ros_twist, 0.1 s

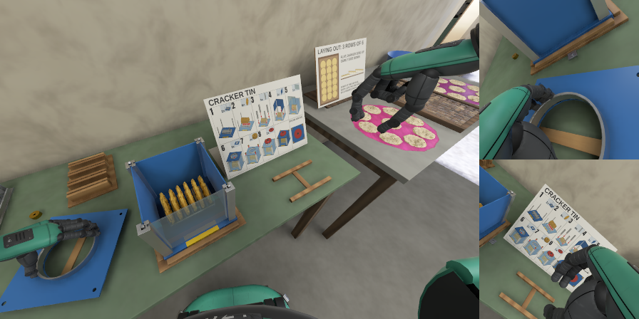R 362 -291 361, 0 1 -100, 88 48 1, 31, tips 15 24 124, 23 70 125, 7 70 125, -10 40 66, -22 39 59. L 306 425 30, 2 -3 -100, -62 78 -3, 96, tips 17 25 117, 21 -115 119, 4 -116 120, -13 -112 118, -29 -106 101. Base. Head -7 42. Camera 123 -10 545, 67 -9 -74, -12 -99 1

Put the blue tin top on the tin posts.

right_twist: {linear: {x: 0.000, y: 0.000, z: 0.000}, angular: {x: 0.00, y: 0.00, z: 0.00}}
right_gripper: {position: 0.031}
right_thumb: {thumb_x: 0.000, thumb_y: 0.000, thumb_z: 0.000}
right_index: {index_x: 0.000, index_y: 0.000, index_z: 0.000}
right_middle: {middle_x: 0.000, middle_y: 0.000, middle_z: 0.000}
right_ring: {ring_x: 0.000, ring_y: 0.000, ring_z: 0.000}
right_little: {little_x: 0.000, little_y: 0.000, little_z: 0.000}
left_twist: {linear: {x: -0.002, y: 0.000, z: 0.066}, angular: {x: 0.00, y: 0.00, z: 0.00}}
left_gripper: {position: 0.096}
left_thumb: {thumb_x: 0.000, thumb_y: 0.000, thumb_z: 0.000}
left_index: {index_x: 0.000, index_y: 0.000, index_z: 0.000}
left_middle: {middle_x: 0.000, middle_y: 0.000, middle_z: 0.000}
left_ring: {ring_x: 0.000, ring_y: 0.000, ring_z: 0.000}
left_little: {little_x: 0.000, little_y: 0.000, little_z: 0.000}
cmd_vel: {linear: {x: 0.000, y: 0.000}, angular: {z: 0.00}}
head: {pan: 0.00, tilt: 0.00}
